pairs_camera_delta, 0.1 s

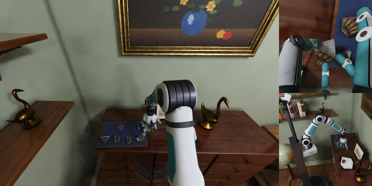R 76 267 905, -1 82 57, -67 -42 61, 48, tips 0 -32 146, 93 -30 144, 19 26 146, -19 26 147, -97 -32 142. Base. Camera 813, 0 -83 -56

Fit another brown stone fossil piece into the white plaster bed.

position x=+59 y=+3 z=-7 rotation rx=+0.0 ry=+9.5 rz=+6.5 grip=-15 thumb thumb_x=+0 thumb_y=+10 thumb_z=-4 index index_x=-1 index_y=+0 index_z=+1 middle middle_x=-5 middle_y=-6 middle_z=-4 ring ring_x=+6 ring_y=-9 ring_z=-4 little little_x=+1 little_y=+0 little_z=+1 | base forward=+0 left=+0 turn_left=+0.0
